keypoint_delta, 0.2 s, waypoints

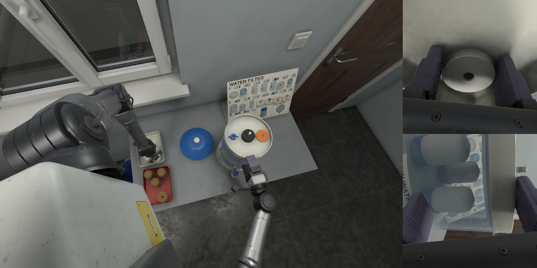R 208 763 158, -24 17 96, -4 -98 17, 94. L -281 1022 254, 0 100 0, 65 0 76, 59. Base. Head 60 69. Camera 1820, 0 93 36, 100 0 0

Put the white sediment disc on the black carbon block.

R499503498502503498500504502 L499500500497500495504500503 B500500500 E499500
